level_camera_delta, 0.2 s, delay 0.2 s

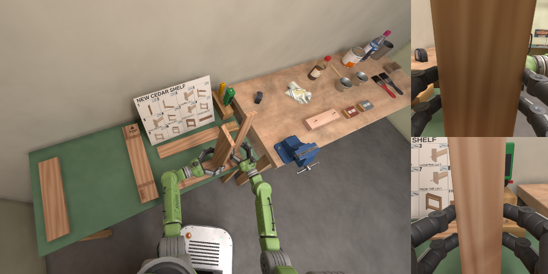R 275 913 392, -41 6 91, 91 0 41, 44, tips 18 -30 146, 18 30 146, -18 30 146, -18 -29 146. L 164 893 308, 91 -7 41, 41 -1 -91, 82, tips 18 50 146, 18 -48 146, -18 -48 146, -18 50 146. Base. Camera 1035, 10 90 43, 99 -11 0

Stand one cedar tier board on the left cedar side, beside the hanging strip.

R504503492508500503485t500523493i500467487m500468489r500532489 L500500500500500500485t500469496i500544490m500545490r500453491 B500500500
